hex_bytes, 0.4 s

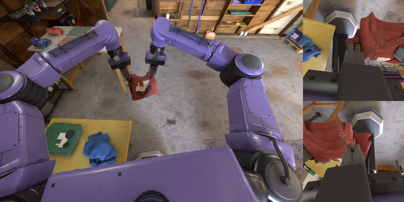R 2 403 418, -17 95 -27, 98 20 7, 5. L -129 403 401, 24 95 -21, 96 -21 18, 2. Base. Head -8 58. Camera 686, 0 85 53, 100 0 0

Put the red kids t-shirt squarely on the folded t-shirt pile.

7FC804802800800800FFF800800800800800800FFF87C800828800800
